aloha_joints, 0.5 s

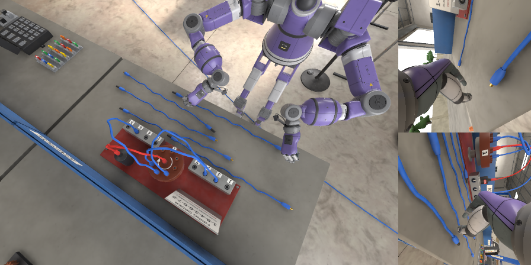R joints 94 48 -89 110 18 -98 48, 533 -296 50, 0 -71 -71, 100 0 0, 12, tips 15 28 124, 16 66 125, 7 43 74, -10 40 66. L joints 89 49 -84 110 15 -99 45, 532 295 51, 0 71 -70, -100 0 0, 13, tips 15 -27 125, 15 -67 126, 6 -44 74, -10 -40 66. Torso joints 436. Base. Camera 941 51 871, -32 -22 -92, -54 84 -1
[1.561, 0.847, -1.464, 1.923, 0.270, -1.720, 0.786, 0.13, 0.015, -0.027, 0.125, 0.015, -0.067, 0.126, 0.006, -0.044, 0.074, -0.010, -0.040, 0.066, 1.635, 0.844, -1.556, 1.916, 0.312, -1.704, 0.840, 0.12, 0.015, 0.028, 0.124, 0.016, 0.066, 0.125, 0.007, 0.043, 0.074, -0.010, 0.040, 0.066, 0.436, 0.000, 0.000, 0.000]

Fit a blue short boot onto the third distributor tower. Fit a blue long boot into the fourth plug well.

[1.560, 0.849, -1.464, 1.921, 0.271, -1.716, 0.786, 0.13, 0.015, -0.027, 0.125, 0.015, -0.067, 0.126, 0.006, -0.043, 0.074, -0.010, -0.040, 0.066, 1.635, 0.841, -1.556, 1.914, 0.312, -1.705, 0.839, 0.12, 0.015, 0.028, 0.124, 0.015, 0.066, 0.125, 0.006, 0.043, 0.074, -0.010, 0.040, 0.066, 0.436, -0.021, -0.053, 0.000]
